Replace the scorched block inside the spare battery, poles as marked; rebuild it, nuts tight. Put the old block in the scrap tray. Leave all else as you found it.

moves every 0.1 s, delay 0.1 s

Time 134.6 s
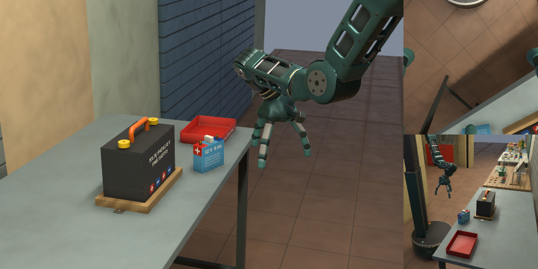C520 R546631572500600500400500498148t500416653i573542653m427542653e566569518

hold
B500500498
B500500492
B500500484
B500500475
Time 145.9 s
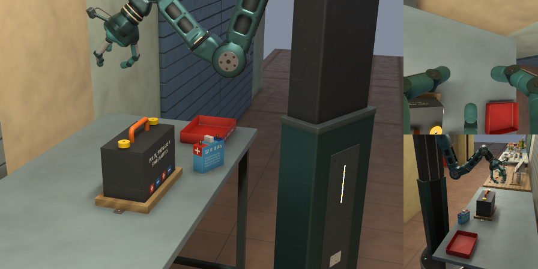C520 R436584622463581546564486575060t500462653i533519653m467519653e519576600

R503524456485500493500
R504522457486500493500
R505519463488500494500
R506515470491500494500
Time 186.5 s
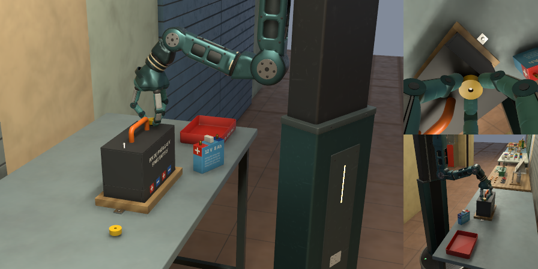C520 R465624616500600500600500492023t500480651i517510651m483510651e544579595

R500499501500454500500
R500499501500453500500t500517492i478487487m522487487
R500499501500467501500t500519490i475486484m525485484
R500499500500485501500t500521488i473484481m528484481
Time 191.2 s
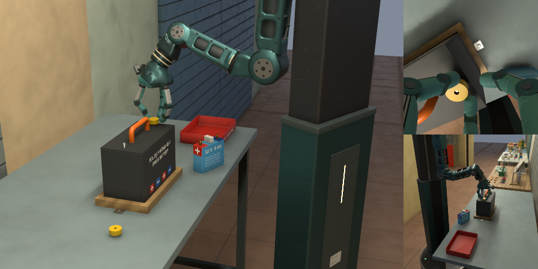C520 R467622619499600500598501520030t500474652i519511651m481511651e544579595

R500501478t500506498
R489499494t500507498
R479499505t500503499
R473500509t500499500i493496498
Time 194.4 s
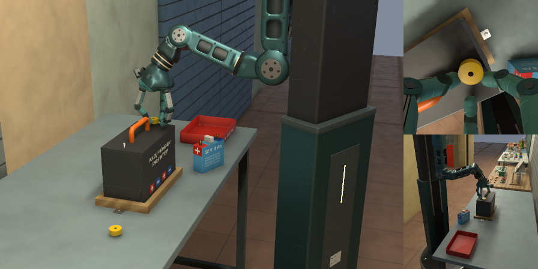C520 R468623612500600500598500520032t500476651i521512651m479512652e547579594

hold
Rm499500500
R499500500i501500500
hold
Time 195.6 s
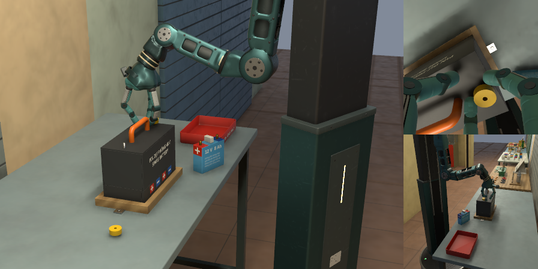C520 R460623616500600499598500520037t500474652i522513652m475514653e539579597

R522500515i501500500m505497499
R514500500m507496498
R507501484
R504501474m501499499
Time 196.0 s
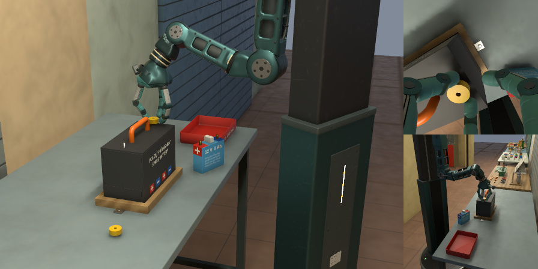C520 R467622619499600500598501520036t500473653i522513652m477513652e544579595

R502501475t500502500m499500500
R492500488
R482499502
R475500509
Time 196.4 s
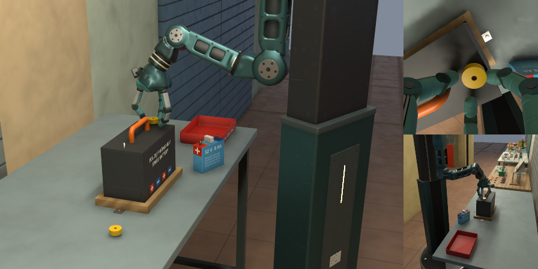C520 R466623612500600500598500520039t500474653i527516654m477513652e542579596

R477500511i494496499
R494500512i493496498
R512500514i498499500
R522500517
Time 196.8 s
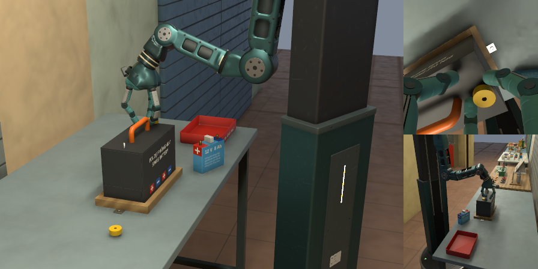C520 R460622616500600499598500520037t500474653i522513652m475515653e539579597

R522500515m505497499
R514500501m507496499
R507500484
R504501474m501499500
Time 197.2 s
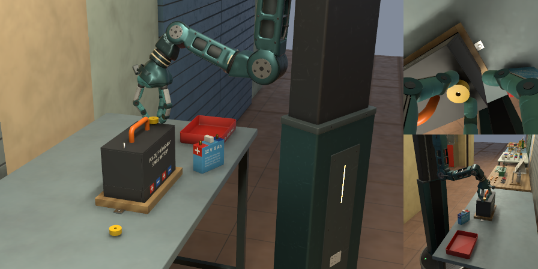C520 R467622619499600500598501520037t500472653i522513653m477513652e544579595

R501501475m499500500
R492500488t500503499
R482499502
R475499509i496498498
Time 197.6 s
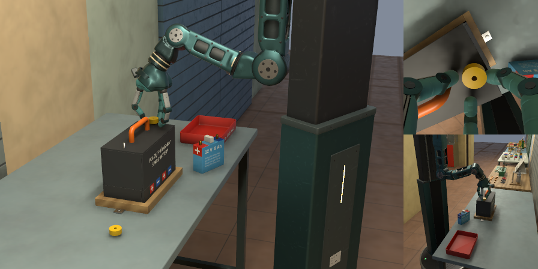C520 R466622612500600500598500520039t500474653i527516654m477513652e542579596

R477500511i494496498
R493501512i494496497
R511500514i498499499
R522499517
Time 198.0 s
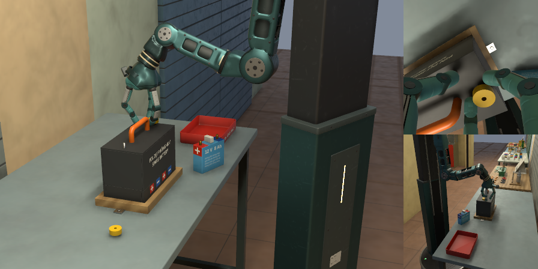C520 R460622616500600499598500520037t500474653i522513652m475515653e538579597

R523500515i501501501m505497499
R514500501m507496498
R507501484
R504501474m501499500
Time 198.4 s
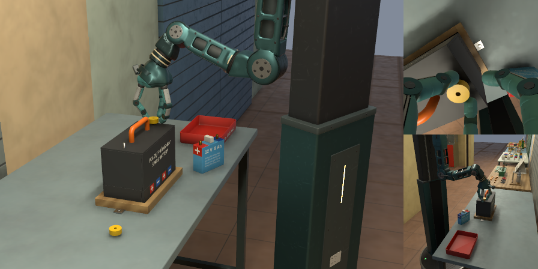C520 R467622619499600500598501520037t500472653i523513652m477513652e544579595

R502501475
R492500488t500503499m499501500
R482499502
R475499509
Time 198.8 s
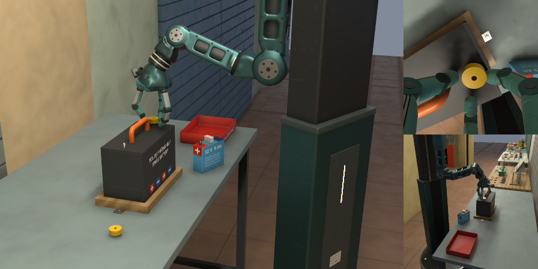C520 R466622612500600500598500520039t500474652i527516654m478513652e542579596

R477500511i494496498
R493501513i493496498
R511500514i498499499
R522499517
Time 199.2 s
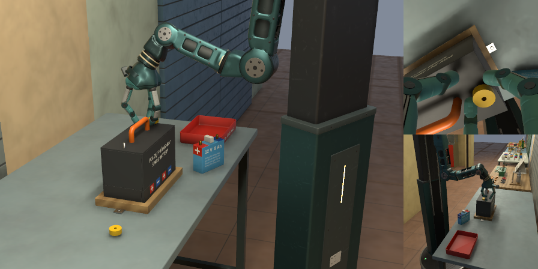C520 R460622617500600499598500520038t500474652i522513652m474515653e538579597

R523500515i501501500m506497499
R514500501m507496498
R507500484m504497499
R504501474m501499500
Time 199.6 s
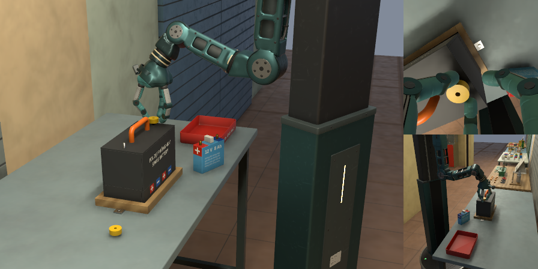C520 R467622619499600500598501520037t500473653i523513652m477513652e544579595

R501501475
R492500488m499501500
R482499502
R475499509i496498499
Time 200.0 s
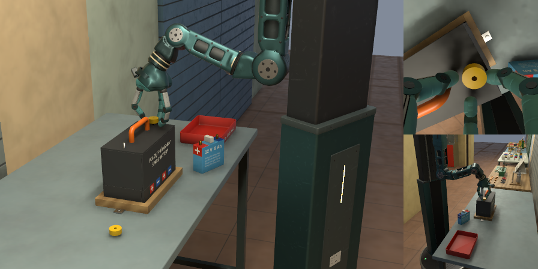C520 R466622612500600500598500520039t500474652i527516653m478513652e542579596

R477500511i494496498
R494501512i493496498
R512500514i498499500
R522499517m501499500
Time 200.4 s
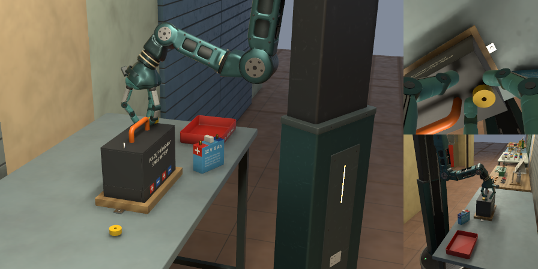C520 R460622617500600499598500520037t500474652i522512652m474515653e539579597

R520500514i501501500m505497499
R506500499i501501500m507496499
R496501486m505497499
R494502487m501499500
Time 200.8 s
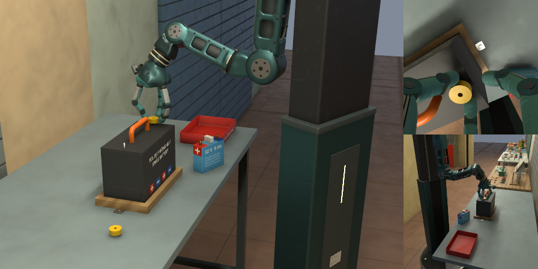C520 R466622618500600500598500520036t500474652i522513652m477513653e542579596

hold
hold
hold
R501499502
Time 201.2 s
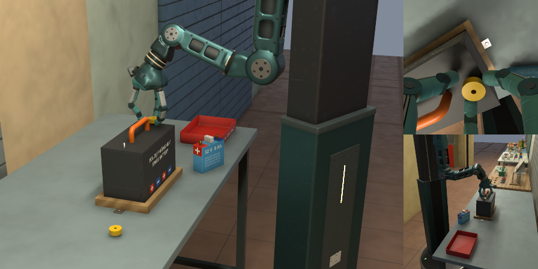C520 R464622616500600500598500520036t500474652i523513652m478513652e542579596

hold
R500499501
R500499501
hold
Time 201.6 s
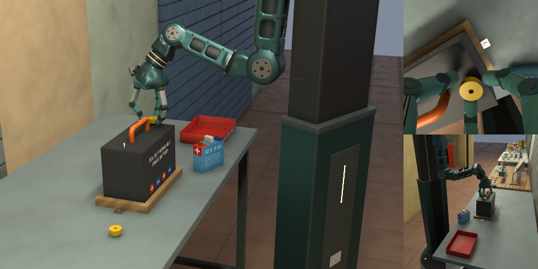C520 R464622616500600500598500520036t500474652i523513652m478513652e542579596

hold
R502500500t500502500i499499500m502499500
Rt500507500i494496500m507496500
Rt500506500i495497500m504497500
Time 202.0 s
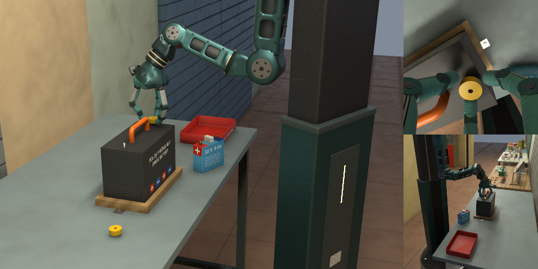C520 R465622616500600500598500520034t500475652i522513652m478512653e542579596

Rt500505498i493496497m507496497
Rt500510495i487492493m516491491
Ri488493493
Rt500511495i488493493m516491491
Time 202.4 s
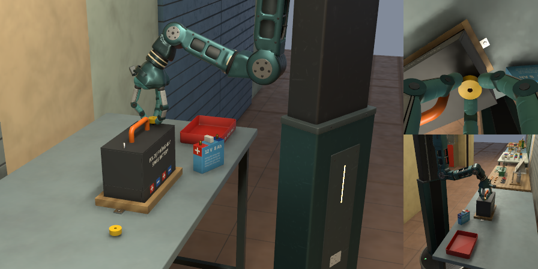C520 R465622616500600500598500520023t500480651i516509651m482511652e542579596

R500498500t500511494i487493493m517490490
R500497500
R500496500t500512494i486492492m518489489
Rt500514493i484491490m521488487
R500495500t500516492i481489489m523486486
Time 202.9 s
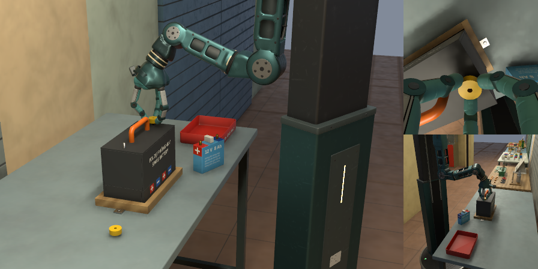C520 R465622616500600500598500520023t500480651i516509650m482511652e542579596

Rt500517491i480489487m524486484
hold
Ri481489488
hold
Rt500513494i485492491m519489489
Rt500504498i495497497m507496497
Rt500499500i501500500m499500500
Rt500499500
Rt500498500i501501500m499500499
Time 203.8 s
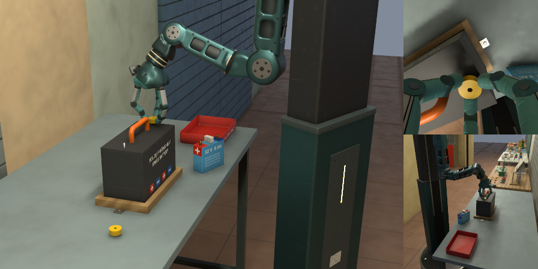C520 R465621616500600500598500520026t500480651i517510651m480512653e542579596

Rt500498500i502501500m499500499
Rt500498500
Rt500499500
R502501499t500499500i502501500
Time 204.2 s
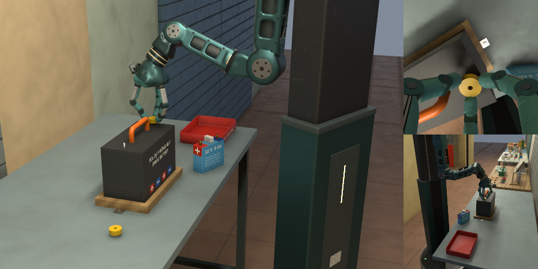C520 R465621616500600500598500520029t500477651i518511651m479512652e542579596

R509502491t500498501i503502501m499501501
R513503484t500497501
R502503490i502501501
R486501501
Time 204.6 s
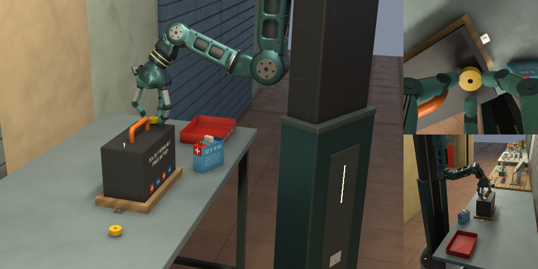C520 R468622612500600500598500520034t500475652i522513652m478513653e545579595

R476500507
R475500509
R490501511i496498499
R508500515
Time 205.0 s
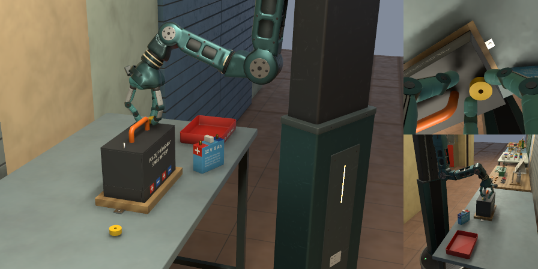C520 R460622615500600500598500520036t500474652i523513652m478513653e538579598

R520499517
R522499518m505497498
R515500505m507496497
R508501486m503498499
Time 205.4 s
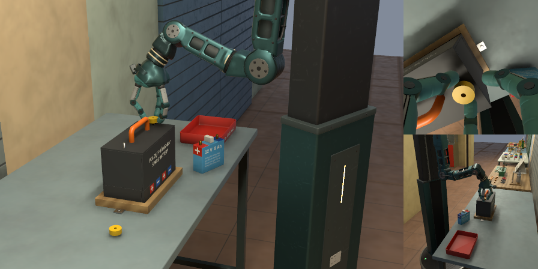C520 R466621621500600500598500520037t500474652i522513652m475514653e541579597

R504501475i501500500m501500500
R504501474
R496500486t500504499
R485499500t500503499m499500500
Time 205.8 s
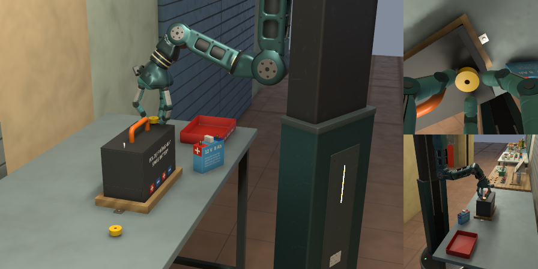C520 R468622612500600500598500520036t500473652i523513652m478513652e545579595

R476500508t500501500
R476501509
R494501507t500499500i496498499
R514500505i498499500
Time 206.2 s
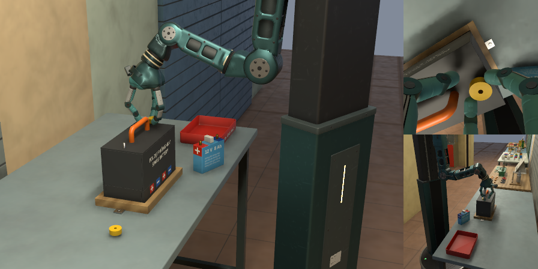C520 R460622615500600500598500520036t500474652i524514652m477513652e538579597

R519500502
hold
hold
hold
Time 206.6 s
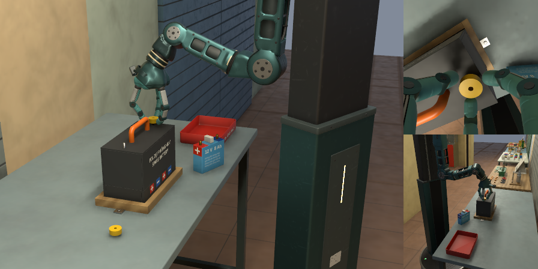C520 R466622616500600500598500520036t500474652i522513653m477513652e542579596

hold
hold
hold
R501500498
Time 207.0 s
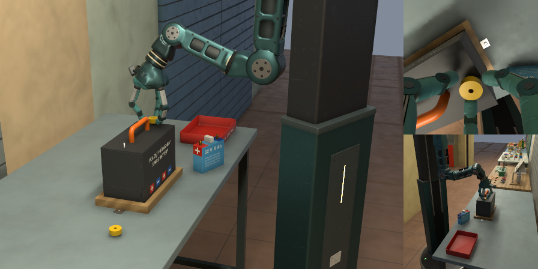C520 R465622616500600500598500520036t500474652i522513653m477513652e542579596

hold
hold
hold
hold
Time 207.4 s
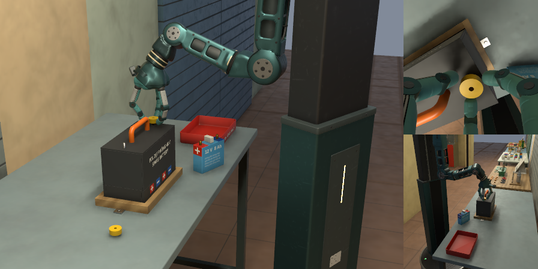C520 R465622616500600500598500520036t500474652i522513653m477513652e542579596

Rt500503500i497498500m503498500
Rt500509500i492495500m508495500
Rt500502500i498499499m502499499
Rt500506498i490494496m509495496
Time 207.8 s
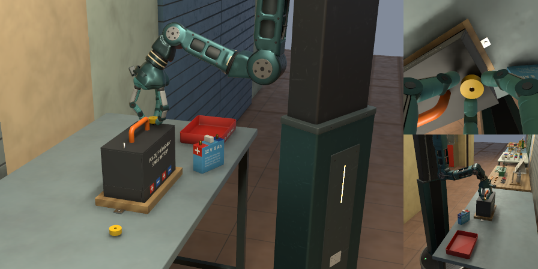C520 R465622616500600500598500520027t500479652i519511653m481511653e542579596

Rt500511494i483490490m516491491
Rt500513494i481489490m517490491
hold
R500499500
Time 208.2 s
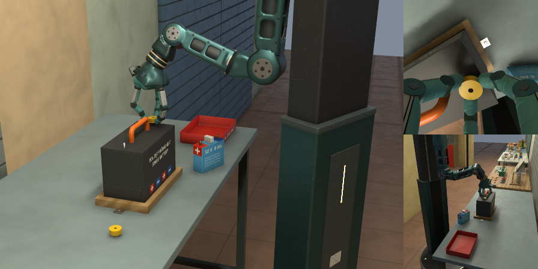C520 R465622616500600500598500520023t500480651i517510652m482510651e542579596

R499498500
R499497500
hold
R500498499
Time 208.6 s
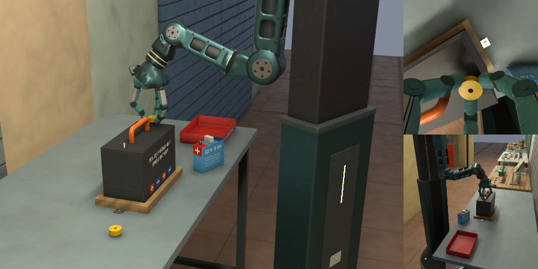C520 R465621616500600500598500520023t500481651i517510651m482510651e542579596

R500498499
hold
hold
R500492500
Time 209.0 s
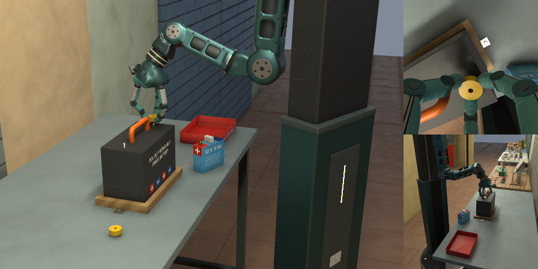C520 R465621616500600500598500520023t500481651i517510651m482510651e542579596

R500484501
R503484505500499500500
R507490511
R512503520500498500500
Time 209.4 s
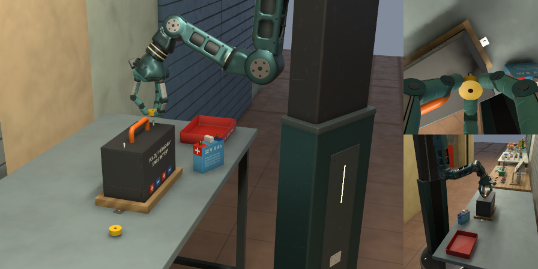C520 R466616617500600500598500521023t500481651i517510651m482510651e541579597

R517517528500497500500
R521528533500496500500
R522533535500496500500
R522537535500496500500
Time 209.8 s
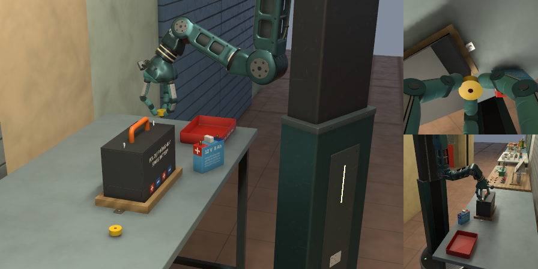C520 R473624629499600500597501525023t500481651i517510651m482510651e543579596

R520540533501496500500t500512494i480490488m520489489
R519541531501496500500t500511495i482491490m518490490
R518542530501495500500t500513494i479489488m521488488
R517543529501495500500t500515493i477488486m523487486
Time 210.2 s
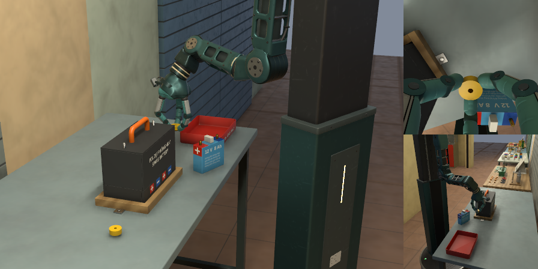C520 R481639641499600499595501530023t500481651i517510651m482510651e541579598

R515544526501496500500t500516492i476487485m524486485
R511539518501497500500i476487485
R507533509501497500500i476487485
R503523503i476487485
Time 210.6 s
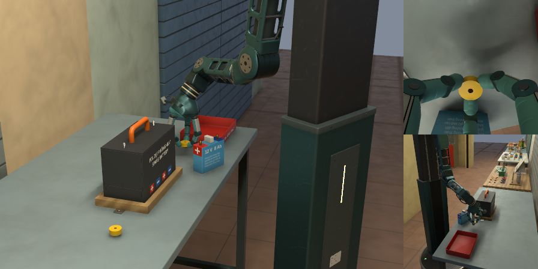C520 R487658652499600500593501536022t500481651i516509651m483510651e537578607

R501514501i476488485
R500506500t500513494i479489487m521488487
Rt500510496i483492491m517491491
Ri483492491
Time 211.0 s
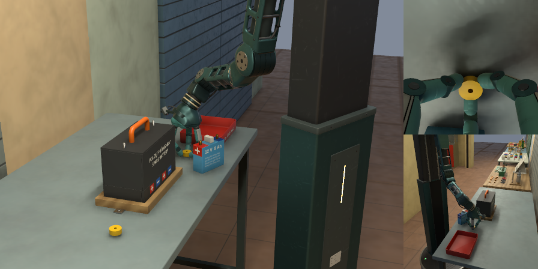C520 R487664653499600500593501537023t500481651i516509651m482510651e536578608

R500500500i483492491
Rt500508496i487494493m513493493
Rt500503499i495498498m505497498
R500499500t500499500i501500500m499500500
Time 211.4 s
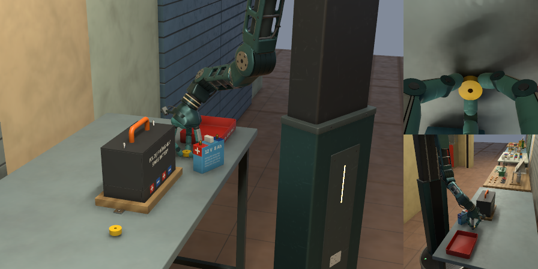C520 R487664653499600500593501537023t500480651i517510651m482510651e536578608

Rt500499500
Rt500498500i501501500m499501500
Rt500498500i501501500m498501500
R500498500t500494500i506503500m495503500
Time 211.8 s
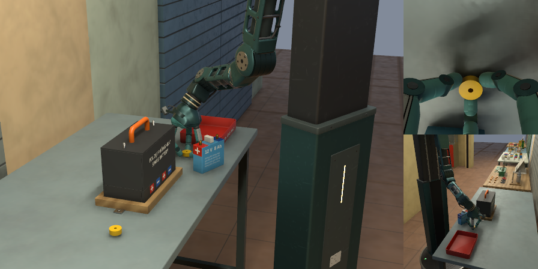C520 R487663653499600500593501537028t500478651i519511652m480511652e536578608

R500492500t500493500i508504500m493504500
R500484499t500493501m495503501
R497472497500499500500m497502501
R493463493499497500500
